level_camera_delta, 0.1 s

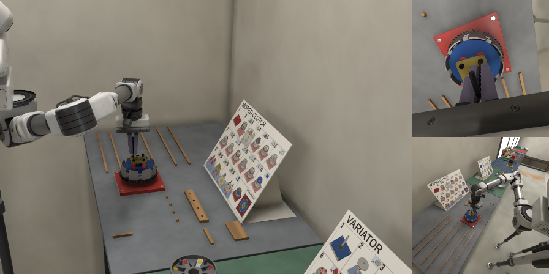R -232 759 1616, 0 100 0, -99 0 -16, 4. Base. Camera 903, 1 40 92, 100 -3 0

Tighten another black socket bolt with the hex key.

R500499500500500500496 B500500500
